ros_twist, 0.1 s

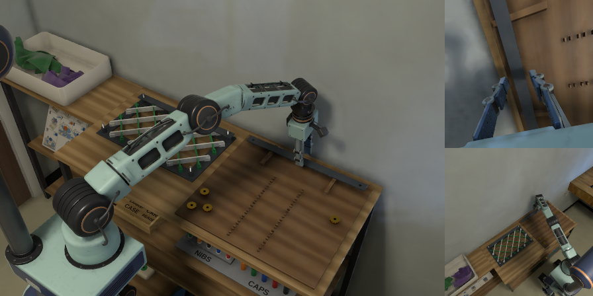R 726 -254 62, 16 -6 -99, -99 0 -16, 48. Base. Camera -387 -668 1147, 61 41 -67, 55 -83 0

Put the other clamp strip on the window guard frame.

twist: {linear: {x: 0.007, y: -0.001, z: -0.016}, angular: {x: 0.00, y: 0.00, z: 0.00}}
gripper: {position: 0.048}
cmd_vel: {linear: {x: 0.000, y: 0.000}, angular: {z: 0.00}}
